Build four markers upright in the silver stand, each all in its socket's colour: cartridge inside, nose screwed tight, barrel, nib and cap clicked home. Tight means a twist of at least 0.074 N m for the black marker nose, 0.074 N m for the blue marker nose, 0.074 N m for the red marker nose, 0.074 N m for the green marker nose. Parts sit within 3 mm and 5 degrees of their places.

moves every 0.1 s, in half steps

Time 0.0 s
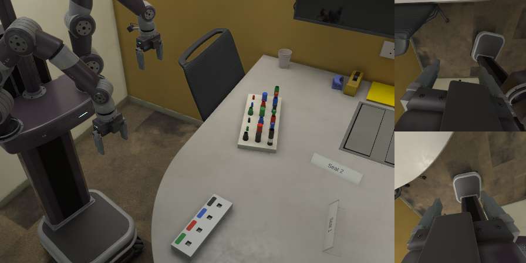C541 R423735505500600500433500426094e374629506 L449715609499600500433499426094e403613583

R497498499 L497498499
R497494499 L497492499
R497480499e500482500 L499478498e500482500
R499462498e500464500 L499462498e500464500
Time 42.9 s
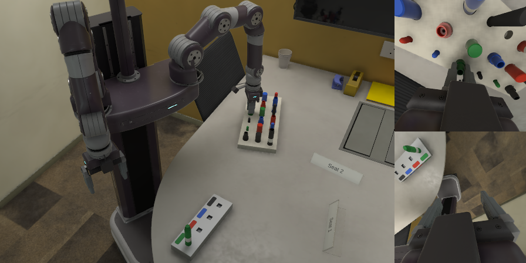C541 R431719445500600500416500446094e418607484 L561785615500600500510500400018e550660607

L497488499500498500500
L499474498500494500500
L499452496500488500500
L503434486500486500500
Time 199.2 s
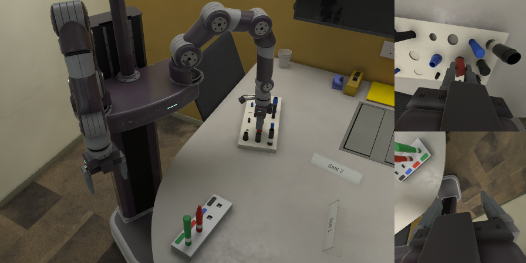C541 R432719445500600500416500446094e419606484 L568780582500600500471500404024e554656579

L501432490500502500500
L503414472500504500500
L504408452500508500500
L505424425500512500500
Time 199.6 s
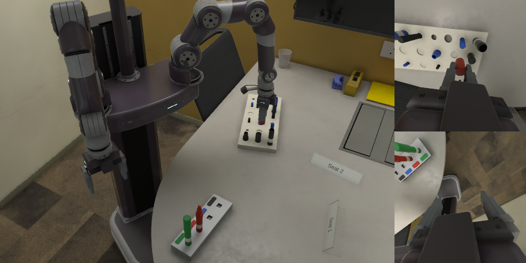C541 R431719445500600500416500446094e419606484 L569763575501600501468501405024e549641574

L505446403498514501500
L503466390498516501500
L501478384498516501500
L494486384498514501500
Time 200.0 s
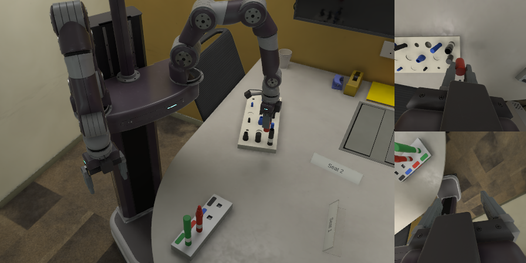C541 R431719445499600500416500446094e419606484 L569756552500600501457501410024e546634557

L489486384497514499500
L484484383497516499500
L478484385498516501500
L472484386498514501500
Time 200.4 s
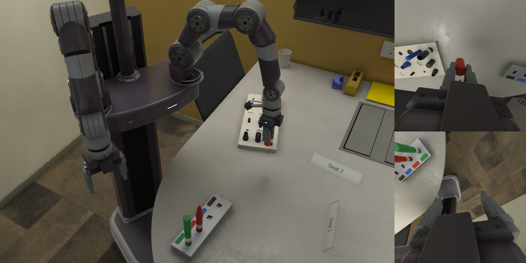C541 R431719445500600500416500446094e419606484 L566753528501600501448501415024e541632541

L466484388497514499500
L460484390497514499500
L455484393498516501500
L447484396498516501500
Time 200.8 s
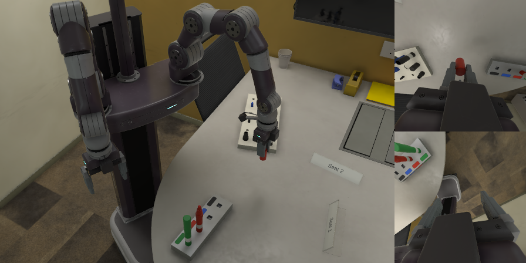C541 R431719445500600500416500446094e419606484 L558750506501600501439502421024e533631528

L442484399498514501500
L437484403498514501500
L431484404498516501500
L425484410498516501500
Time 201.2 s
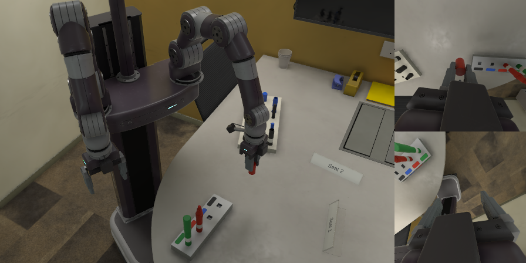C541 R431719445500600500416500446094e419606484 L544747486502600501431502428024e523631517

L421484415498514501500
L416484419498514501500
L413486421499516503500
L409486426499516503500
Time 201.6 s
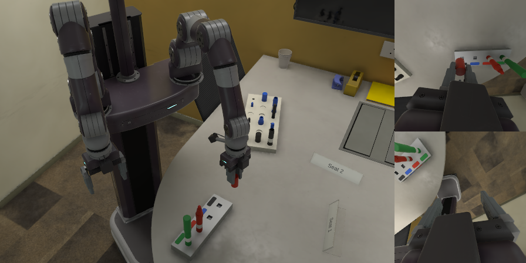C541 R431719445500600500416500446094e419606484 L527744469501600501424502435024e512632509

L405486431498514501500
L403488435498512501500
L404490439498512501500
L413496450
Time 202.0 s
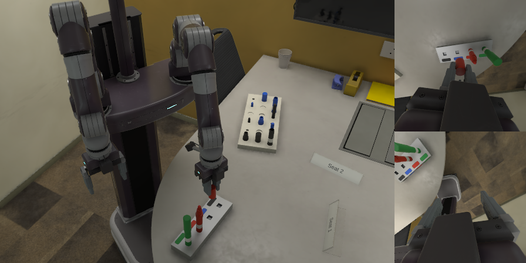C541 R431719444500600500416500446094e419606484 L508742455502600501418502442024e500634503

L427502463
L453510476
L473514489499500503500
hold
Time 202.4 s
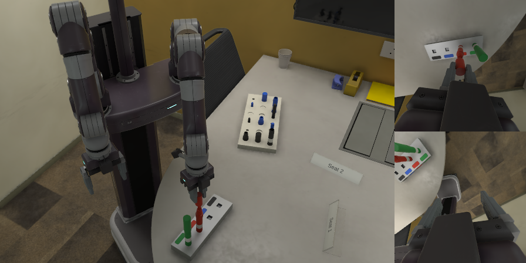C541 R431719444500600500416500446094e419606484 L499744451501600501418501442024e494637499

L498502501
hold
hold
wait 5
L501498504
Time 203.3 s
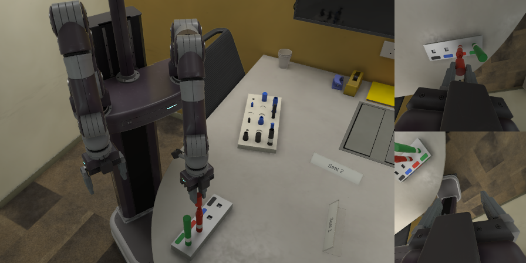C541 R431719444500600500416500446094e418606484 L499744451501600501418501442024e494638499

hold
L502498503
hold
hold
hold
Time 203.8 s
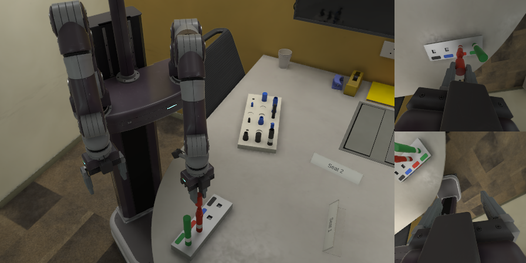C541 R431719444500600500416500446094e418606484 L499744451501600501418501442024e494638499

L502504503
L506510501
L506520501
L502526503
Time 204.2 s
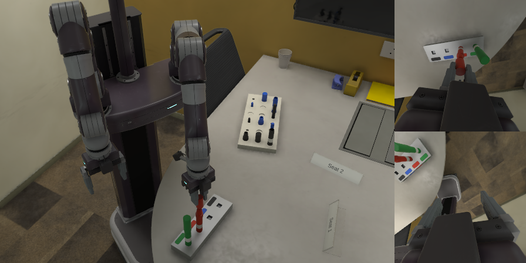C541 R431719444500600500416500446094e418606484 L500748451501600501418501442024e495639498

L499530503
L499530503
L499528503
L499522503
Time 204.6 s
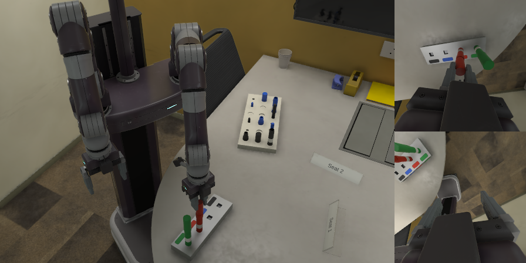C541 R431719444500600500416500446094e418606484 L500754451501600501418501442024e495644496

L498516504
L498512504
L499512506
L501512504
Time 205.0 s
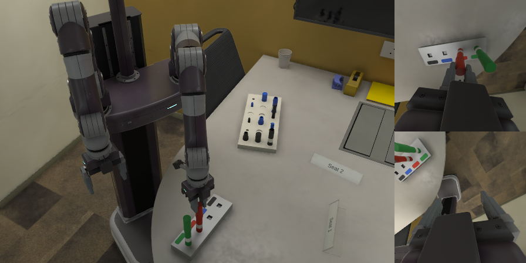C541 R431719445500600500416500446094e418606484 L499756451501600500418501442024e495646495

L501514504
L501518504
L503520505
L502522506
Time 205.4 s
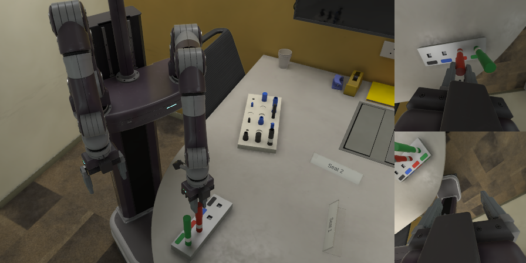C541 R431719445500600500416500446094e419606484 L499757451500600500418500442024e495647495

hold
L502524506
hold
hold
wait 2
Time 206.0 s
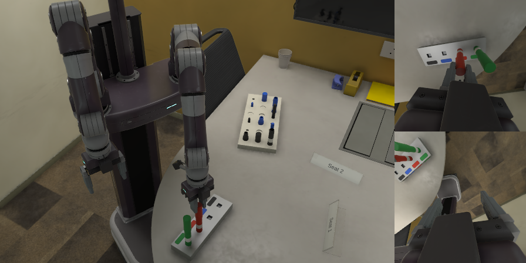C541 R431719445500600500416500446094e419606484 L499757451501600500418500442024e495647495

L504510507
L503498505
L503496505
L501496504502500499518
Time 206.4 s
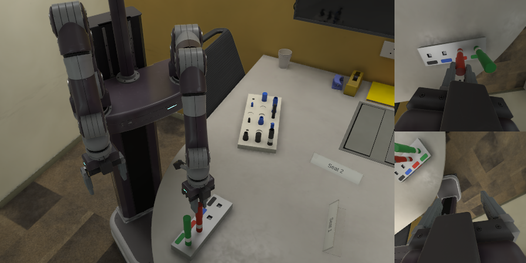C541 R431719444500600500416500446094e419606484 L499757451500600500418500442027e495646495

hold
L501496504
hold
L501496502
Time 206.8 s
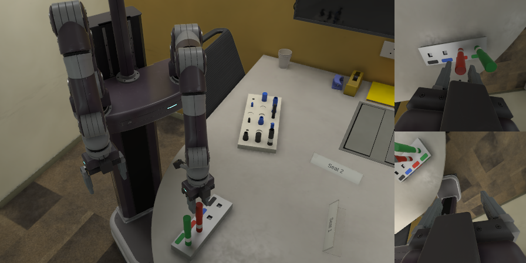C541 R431719445500600500416500446094e418606484 L499756451500600501418501442042e495646495

L501490502499498498500
L501478504499494498500
L507460510500492500500
L518446517500490500500
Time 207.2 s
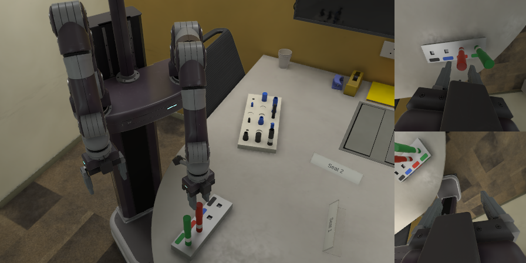C541 R431719444500600500416500446094e418606484 L500750452501600500421501439042e495642497

L543456539500488500500
L567476561500488500500
L581494573501488502500
L583504577500488500500
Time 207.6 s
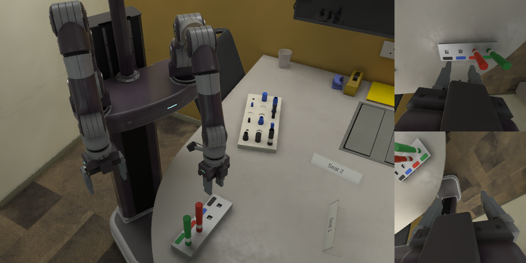C541 R431719445500600500416500446094e418606484 L514746464500600500427500432042e502634504

L581508581502488499500
L577508583502488499500
L576508584502488499500
L574508585502486499500
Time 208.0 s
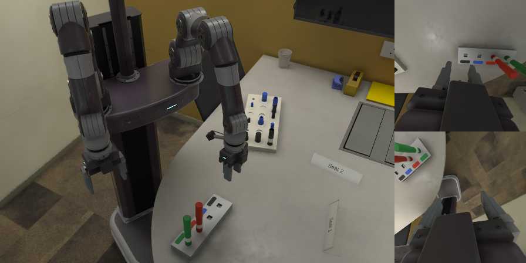C541 R431719445500600500416500446094e418606484 L530748481500600500433500426042e513631512

L573508586502486499500
L572508589500488500500
L569508591501488497500
L565508593501488497500
